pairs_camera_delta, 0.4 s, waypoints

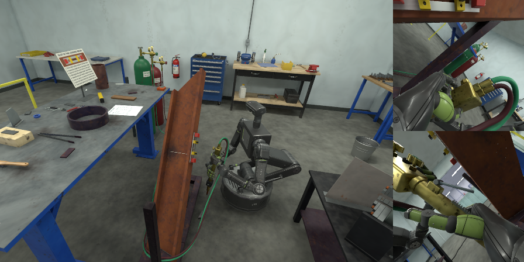R 185 392 1842, 66 26 -70, -73 1 -69, 61, tips 115 6 68, 24 82 128, 3 81 125, -16 80 122, -37 83 110. L 187 196 1767, 35 -47 81, 94 20 -29, 22, tips 3 -24 122, 17 -77 126, 6 -45 63, -10 -43 56, -22 -42 51. Base. Camera 1703, 3 -86 -50

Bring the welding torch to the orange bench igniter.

R: position x=+0 y=+1 z=+0 rotation rx=+0.3 ry=+0.2 rz=+0.0 grip=-21 index index_x=+0 index_y=-24 index_z=-4 middle middle_x=+1 middle_y=-22 middle_z=-7 ring ring_x=+3 ring_y=-22 ring_z=-6 little little_x=+2 little_y=-22 little_z=+0 | L: position x=+0 y=-3 z=-1 rotation rx=+0.1 ry=-0.1 rz=+0.6 grip=-14 thumb thumb_x=+14 thumb_y=-33 thumb_z=-11 index index_x=+1 index_y=+36 index_z=-11 middle middle_x=+0 middle_y=+0 middle_z=+0 ring ring_x=+0 ring_y=+1 ring_z=+0 little little_x=+0 little_y=+0 little_z=+0 | base forward=+0 left=+0 turn_left=+0.0
